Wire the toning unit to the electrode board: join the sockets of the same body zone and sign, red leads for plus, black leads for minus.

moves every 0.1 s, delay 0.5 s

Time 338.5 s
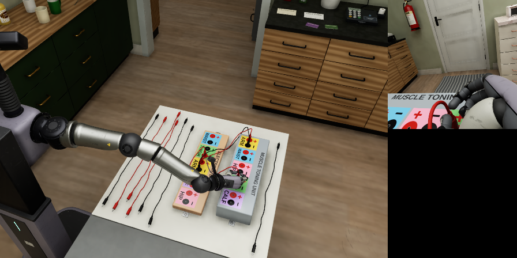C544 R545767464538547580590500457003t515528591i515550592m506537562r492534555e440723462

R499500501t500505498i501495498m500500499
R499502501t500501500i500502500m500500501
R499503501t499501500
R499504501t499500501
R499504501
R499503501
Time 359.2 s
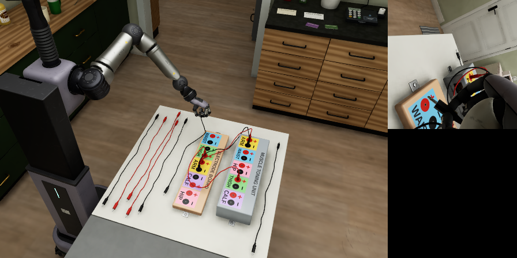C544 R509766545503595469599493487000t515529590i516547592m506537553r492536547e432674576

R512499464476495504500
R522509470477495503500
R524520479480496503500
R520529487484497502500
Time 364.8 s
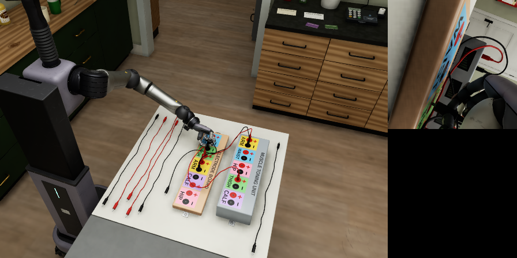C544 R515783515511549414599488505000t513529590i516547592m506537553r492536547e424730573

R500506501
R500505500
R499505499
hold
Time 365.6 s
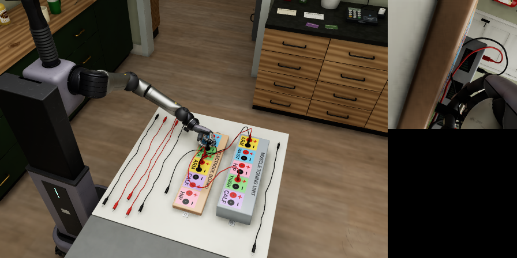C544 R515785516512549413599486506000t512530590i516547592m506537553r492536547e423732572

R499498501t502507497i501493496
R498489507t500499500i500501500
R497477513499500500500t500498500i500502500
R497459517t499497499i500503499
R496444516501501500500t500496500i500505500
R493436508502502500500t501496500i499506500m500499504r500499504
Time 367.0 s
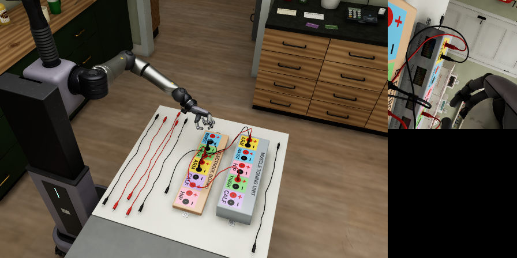C544 R511758518510552415599487503009t514524590i514555592m506536559r492534552e421710582

R463509439507505502500
R463512439507505503500e547499472
R464514440507505503500e548508465
R463515440507504503500e549513458
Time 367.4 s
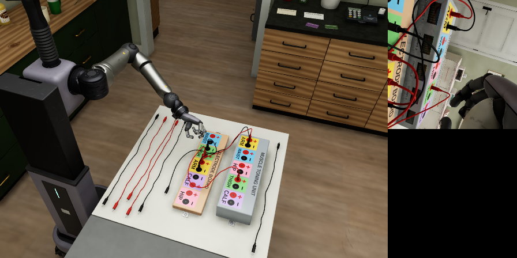C544 R500755499505558419599489499009t514524590i514555592m506537562r492534555e426700582

R463515440507504502500
R463515440507504502500
R464515440507504502500
R464516440507504502500
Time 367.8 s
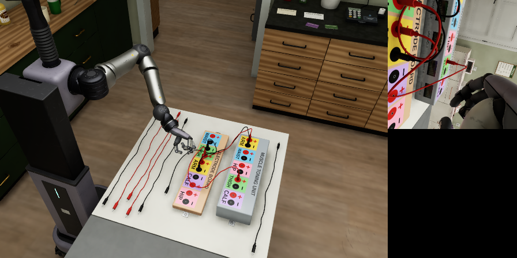C544 R488759479500564423599492493009t514524590i514555592m506537562r492534555e439698576

R464516440506504501500
R464517441506504501500
R465519443505503501500
R469524450504503501500
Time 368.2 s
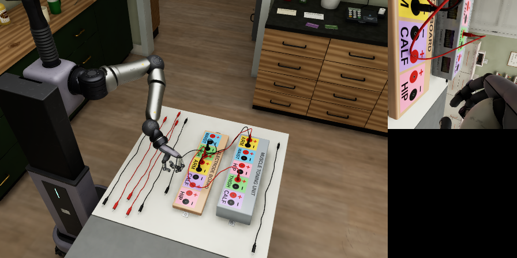C544 R476764459494569428599496488009t514524590i514555592m506537562r492534555e454702561

R476528460503502501500
R485528475
R493525487
R497517496
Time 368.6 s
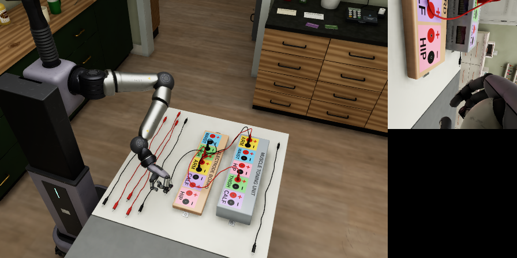C544 R465770440490574434599499484009t514524590i514555592m506537562r492534555e466709538

hold
R499503501
hold
hold
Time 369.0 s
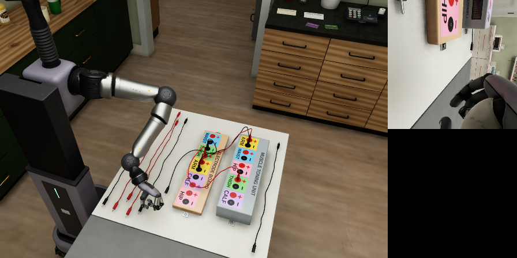C544 R457780427488576436598500482009t514524590i514555592m506537562r492534555e469711517

hold
hold
hold
R499499502
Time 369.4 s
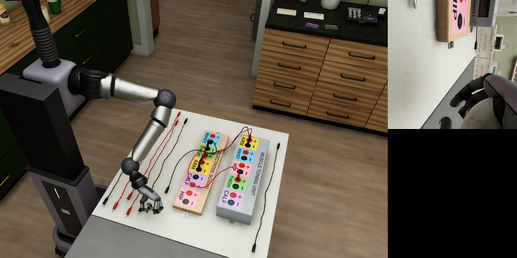C544 R457783426488576436598500481009t514524590i514555592m506537562r492534555e469711512

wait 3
R499491501
R499483501
R499475501
R500472501
R500479501
hold
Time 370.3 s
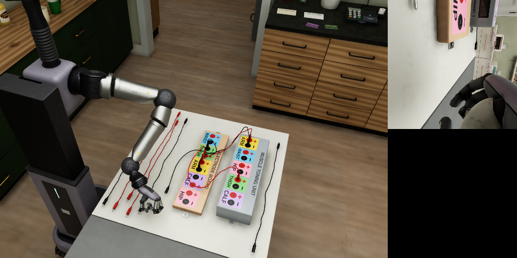C544 R457783427488576436598501481009t514524590i514555592m506537562r492534555e469711513

hold
hold
R499499501
hold
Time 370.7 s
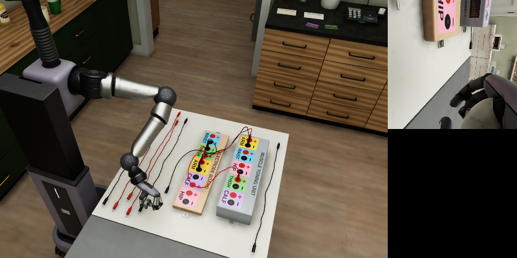C544 R457776427488576436598501482009t514524590i514555592m506537562r492534555e469711516

B504500500
B515501500
B528501500
B532501500
B523501500
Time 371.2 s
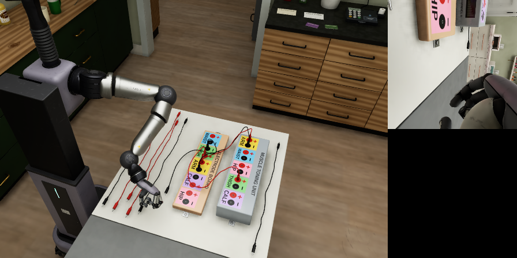C544 R457774427488576436598501481009t514524590i514555592m506537562r492534555e469710517

hold
R497500494501500499500
hold
hold
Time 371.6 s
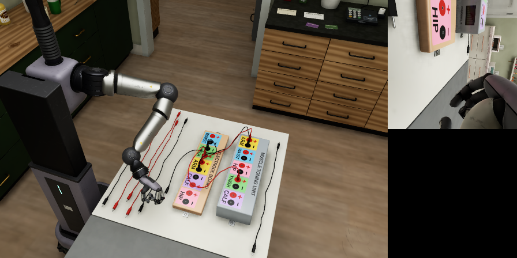C544 R459774434488576437598500482009t514524590i514555592m506537562r492534555e471710523

hold
hold
hold
hold
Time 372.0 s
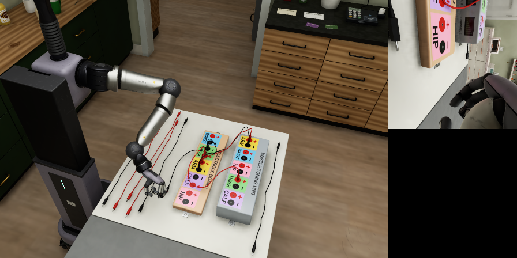C544 R460774438488576437598500481009t514524590i514555592m506537562r492534555e473710528

R499499500
hold
hold
R503499510500501500500
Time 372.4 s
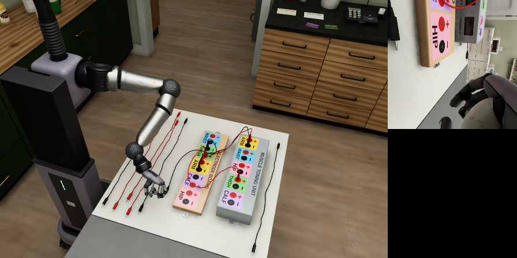C544 R461774438488576437598500482009t514524590i514555592m506537562r492534555e473710528

R507498520500502500500
R513497534500504500500
R517497544500506500500
R520500551500507500500
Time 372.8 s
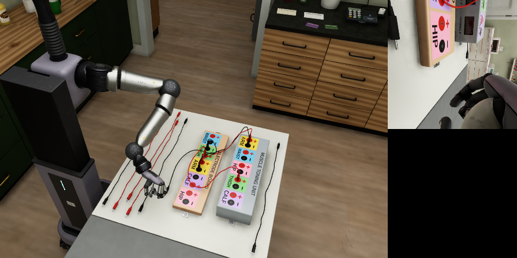C544 R461774438488576437598500482009t514524590i514555592m506537562r492534555e473710528

R521505552500507499500
R518514543500507499500
R512522532
R507525519500503500500
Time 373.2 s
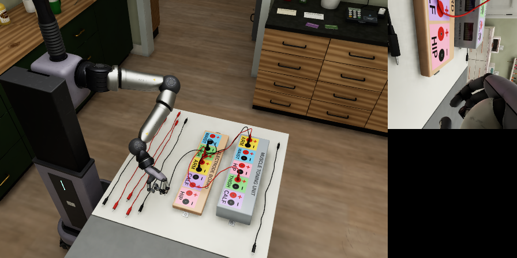C544 R463774444486577437598500479009t514524590i514555592m506537562r492534555e473710535

R503523509
R501516503
hold
hold
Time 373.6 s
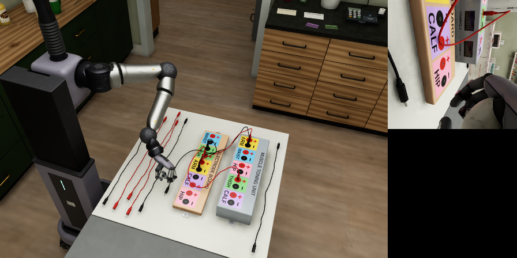C544 R469776460482577439596500471009t514524590i514555592m506537562r492534555e469706554

hold
hold
R499507498
R498516495
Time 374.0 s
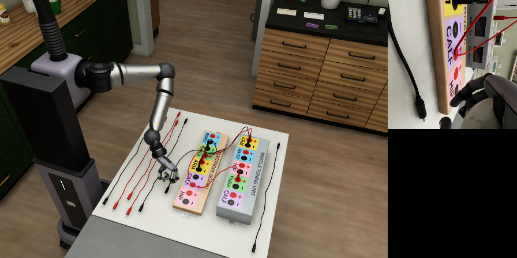C544 R471783463480577439595500470009t514524590i514555592m506537562r492534555e466709557

R498521494
R498521495
R498517497
R499514499500499500500
R499510500
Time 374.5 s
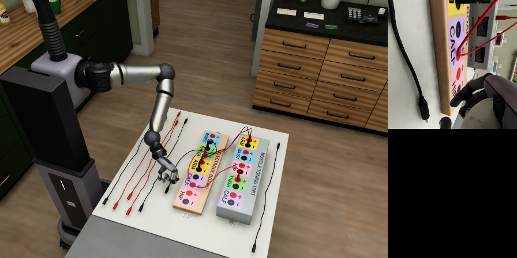C544 R471785463481577439595500470009t514524590i514555592m506537562r492534555e466710557

R499508500
hold
hold
hold
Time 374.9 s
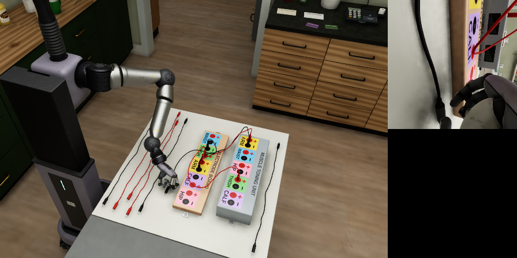C544 R470792461481577439595500470009t514524590i514555592m506537562r492534555e466716554

hold
Rt500505500i500495500
hold
Ri500495500
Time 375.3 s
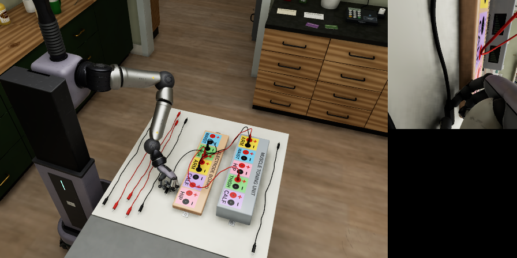C544 R470794461481577439596500470009t514524590i514555592m506537562r492534555e466718554

Ri500495500
Ri500495500
Rt501501498i501495497
Rt502511493i503487492m500500498r500500498
Rt503520487i505481485m500500497
Rt503518489i504484488r500500497
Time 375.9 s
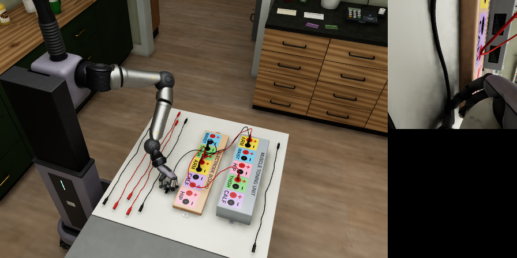C544 R470794461481577439596500470003t514528590i515551592m506537562r492534555e466718554

Rt502516492i503485492m500500497
Rt501511494i502489494r500500498
Rt501513493i502487493m500500497r500500498
Rt502515491i503485490r500500498
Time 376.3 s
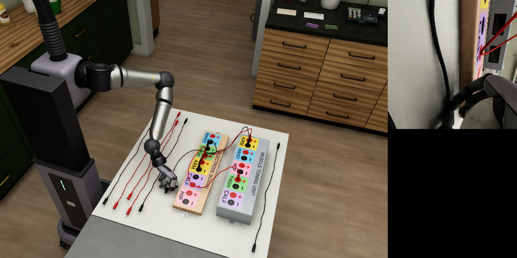C544 R470794461481577439596500470002t515528590i515549591m506537562r492534555e466718554

R500502502500500500500t503517490i502483488m500500497r500500498
Rt504519488i503481486r500500498
Rt504522486i505479484m500500498r500501498
R500499500t504524483i505478482m500501498
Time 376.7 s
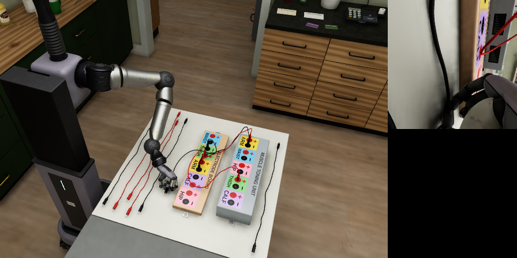C544 R470794461481577439596500470002t515528590i516549592m506537558r492534552e466718554

R499492500r500501499
R499482501r500501499
R500467504501501499500t504522484i505479483
R502456509504501497500t503519488i503482487m500501499r500501499
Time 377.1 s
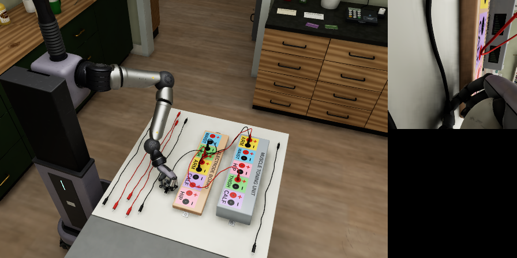C544 R470794461481577439595500470002t514528590i515548592m506537555r492534549e465718554

R504449515509502495500t503514492i503486491m500501498r500501498e507450509
R506446520513503493500t502512493i502487492e505442506
R510447521517504491500t503515491i503485490
R514450520519504490500t503518489i504483488m500499501r500500501
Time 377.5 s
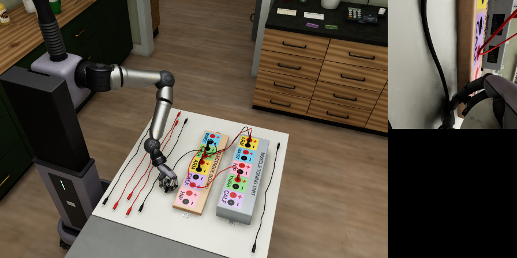C544 R470792461481577439596500470002t514529590i516549592m506538553r492535548e466717554

R521455514520505489500t503520487i504481486
R527460507521505489500t504522485i505480484
R531466500521505489500t504524483i506478482
R534470495521504489500t503521486i505481485
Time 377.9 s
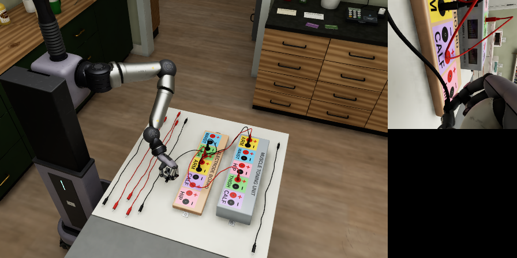C544 R472777465483582445595498469002t515529590i515548592m506539551r492536546e468702557

R535474491521504489500t502517489i504484489m500501499r500501499
R535477489521504489500t500513493i502488493
R536480487521505489500t500512493i502489493
R536482487521505489500
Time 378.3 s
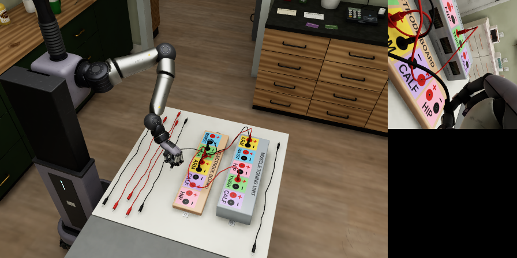C544 R479763471492593465593495463002t515529590i515548592m506538552r492536547e468682554

R537483486521505489500
R538484486521504489500t503510495m500499501r500499501
R539486486521504489500
R540489486521505488500t504511495i498488492
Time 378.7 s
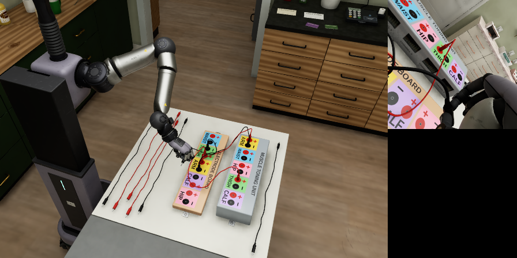C544 R491754470502599489590493457002t516528591i516548592m506538552r492537546e469672544

R541492486520505488500
R543495486520505488500
R545501485520504488500t503515492i503486491
R546507484520504489500t503517490i504484489
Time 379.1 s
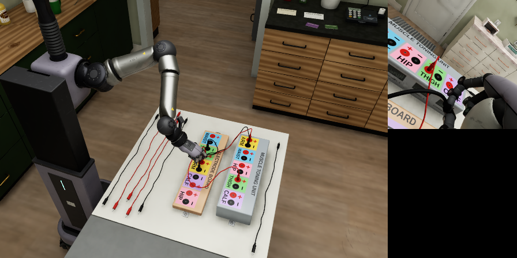C544 R504749466514598512587493451000t513530589i521547592m506538552r492537546e470670533

R545518485520504489500t503519488i505482487
R542527486519505490500t503521485i505480484
R534535489516504491500t503523483i506479482
R526537492513504492500t503523484
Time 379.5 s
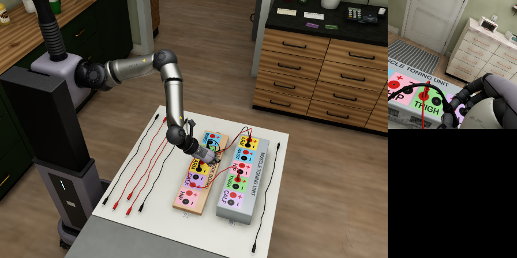C544 R518746462528590533583494445001t515529590i515548592m506538552r492536547e471673522

R518534495508503494500
R512527497t502522485
R506517499
R502508500t501519488i504481486r500500499
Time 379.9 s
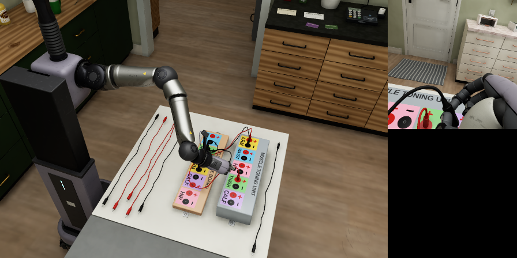C544 R533750457539577551580498441001t516529590i515547592m506538552r492536547e471685509

R500502500500500500500t501515492i504485490m500501499r500501499
Rt500510495i502489493
Rt500509495
R499499501t500510495
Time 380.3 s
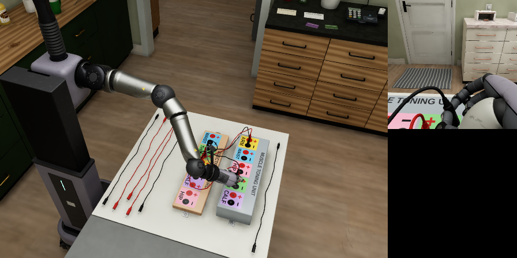C544 R541761455546567558579500438000t517530589i515548591m506538552r492536547e469698500

hold
hold
Rm500499501r500499501
R500500502501500499500
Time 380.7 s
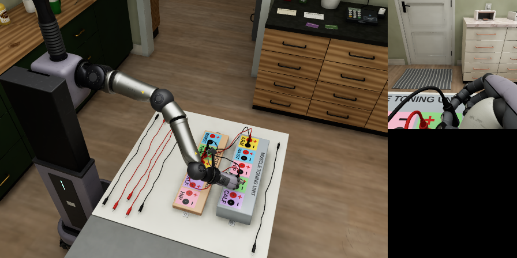C544 R542763455546567558578500438001t516530590i516548592m506538552r492537546e468700498

R502503502505501498500
R503506502510502496500
R504507502514503493500
R504508503517504492500t503510495
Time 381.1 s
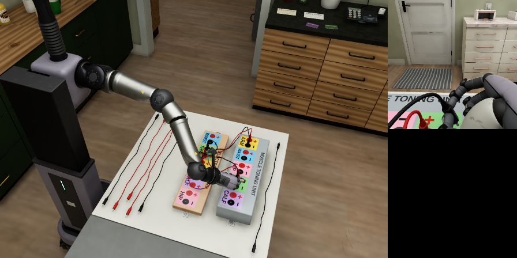C544 R542763455546567558578500438001t514529590i519548592m506539551r492537546e468700498

R504508503518504492500
R503508503517504492500
R502507502514503493500
R500506501511503495500
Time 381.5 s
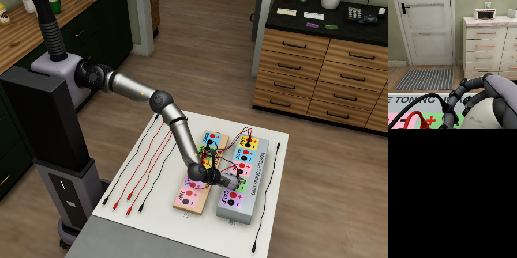C544 R542764455548564561578501437001t514529589i519548592m506538552r492536547e467702497

R499504501t504510495
hold
hold
hold
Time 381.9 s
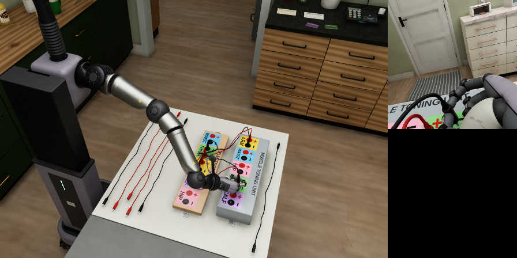C544 R544767456555547569576507435001t514529589i519548592m506538552r492536547e463710492

hold
hold
hold
R499498502
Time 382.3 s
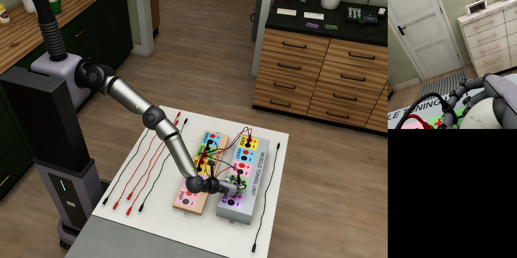C544 R545768456559537572574510434001t515529590i519548592m506538552r492536547e460715490

hold
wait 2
R498499501500500504500
R498499500501500508500t504511496i500488492
R498499500501501511500
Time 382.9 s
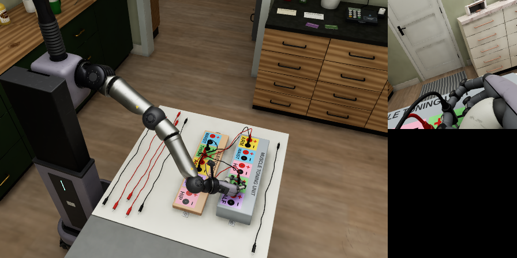C544 R545769456559537572574510434001t516529590i519548592m506538552r492536547e460715490

R498500500501501511500
R498499500t501511494i502491494
R498500500500500505500
R498499501500500502500
